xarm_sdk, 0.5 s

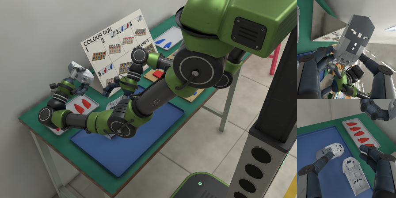R 534 149 116, 45 61 -66, 88 -42 21, 64, tips 0 -42 145, 12 40 146, -12 40 146. L 651 177 208, 24 -95 -21, 11 -19 98, 55, tips 0 35 145, 12 -38 146, -12 -36 146. Base. Camera -189 753 1050, 45 -55 -70, -77 -64 0
right.set_servo_cartesian([534.3, 148.6, 115.7, 162.0, -46.2, 77.7])
right.set_gripper_position(434)
right.move_thumb(0.0, -41.6, 145.0)
right.move_index(11.5, 40.0, 146.4)
right.move_middle(-11.5, 39.8, 146.1)
left.set_servo_cartesian([650.7, 177.0, 208.3, 101.9, 3.2, 14.7])
left.set_gripper_position(373)
left.move_thumb(0.0, 35.2, 144.5)
left.move_index(11.5, -38.1, 146.4)
left.move_middle(-11.5, -36.4, 146.5)
base.move(0.0, 0.0, 0.0)

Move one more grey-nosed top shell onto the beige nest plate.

right.set_servo_cartesian([515.6, 188.4, 90.5, 184.1, -17.6, 23.7])
right.set_gripper_position(437)
right.move_index(11.5, 40.3, 146.4)
right.move_middle(-11.5, 40.1, 146.1)
left.set_servo_cartesian([650.5, 177.2, 208.3, 101.9, 3.2, 14.8])
left.set_gripper_position(273)
left.move_thumb(0.0, 11.1, 138.5)
left.move_index(11.5, -15.3, 141.5)
left.move_middle(-11.5, -15.6, 141.6)
base.move(0.0, 0.1, 0.0)
